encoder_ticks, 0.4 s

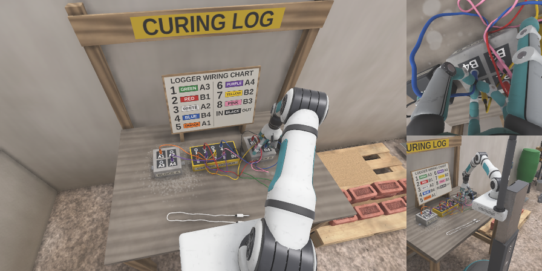R joints 29 63 75 0 42 -40, 618 -306 104, 0 0 -100, 98 21 0, 8, tips 0 -12 132, 107 -35 134, 7 9 132, -7 9 131, -107 -35 134. Torso joints 883. Base. Camera 20 171 976, 63 -11 -76, -18 -98 0
2375,2760,2900,2046,2529,1588,8,0,-12,132,107,-35,134,7,9,132,-7,9,131,-107,-35,134,883,0,0,2048

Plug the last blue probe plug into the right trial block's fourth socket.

2375,2685,2937,2046,2566,1587,24,0,-21,132,112,-37,130,13,18,132,-12,17,132,-113,-36,130,884,0,0,2048
